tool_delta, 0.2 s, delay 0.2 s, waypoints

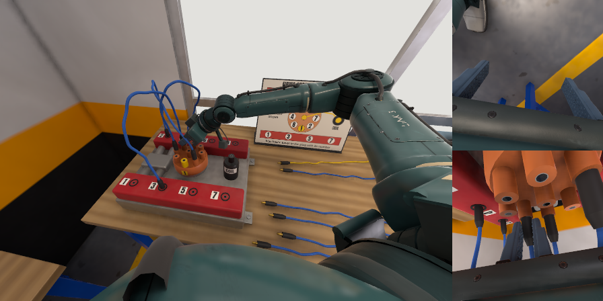R -150 340 419, -71 68 19, -26 1 -97, 15. L -362 894 -189, 2 100 0, -94 2 -33, 110. Base. Head -20 43. Camera 1319, 0 68 73, 100 0 0

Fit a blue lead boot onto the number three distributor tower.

R500500496501501500512 L500499501 B500500500
